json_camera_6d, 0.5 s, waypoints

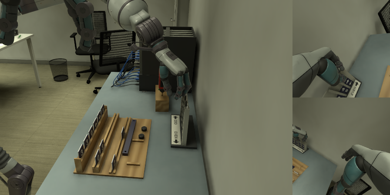R -170 -104 395, 0 88 47, 100 4 -7, 119, tips 21 -14 152, 30 130 154, 6 130 155. L 106 -17 892, 6 88 46, -79 -24 56, 15, tips 21 -40 153, 30 -75 154, 5 -76 155. Base. Camera 1433, 0 -88 -47
{"right": {"position": [-0.170, -0.104, 0.395], "rotation": [0.084, -0.469, 0.879, 0.996, 0.039, -0.074], "gripper": 0.119, "thumb": [0.021, -0.014, 0.152], "index": [0.030, 0.130, 0.154], "middle": [0.006, 0.130, 0.155]}, "left": {"position": [0.106, -0.017, 0.892], "rotation": [-0.605, 0.404, -0.686, -0.794, -0.236, 0.560], "gripper": 0.015, "thumb": [0.021, -0.040, 0.153], "index": [0.030, -0.075, 0.154], "middle": [0.005, -0.076, 0.155]}, "base": [0.000, 0.000, 0.000]}

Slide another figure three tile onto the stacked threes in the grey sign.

{"right": {"position": [-0.170, -0.105, 0.395], "rotation": [0.084, -0.468, 0.880, 0.996, 0.039, -0.074], "gripper": 0.119, "thumb": [0.021, -0.014, 0.152], "index": [0.030, 0.130, 0.154], "middle": [0.006, 0.130, 0.155]}, "left": {"position": [0.042, 0.002, 0.881], "rotation": [-0.945, 0.185, -0.268, -0.323, -0.417, 0.850], "gripper": 0.015, "thumb": [0.021, -0.040, 0.153], "index": [0.030, -0.076, 0.155], "middle": [0.005, -0.076, 0.155]}, "base": [0.000, 0.000, 0.000]}
